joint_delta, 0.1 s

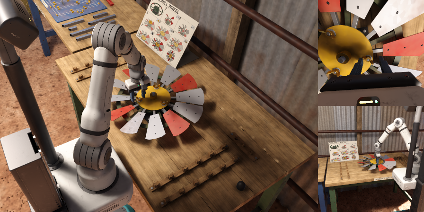R joints -42 29 116 0 35 -46, 406 316 100, 0 0 -100, -100 2 0, 47. Torso joints 564. Base. Camera -79 -660 1202, 36 58 -73, 86 -51 2

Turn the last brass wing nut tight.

R507507490500503493472 B500500500
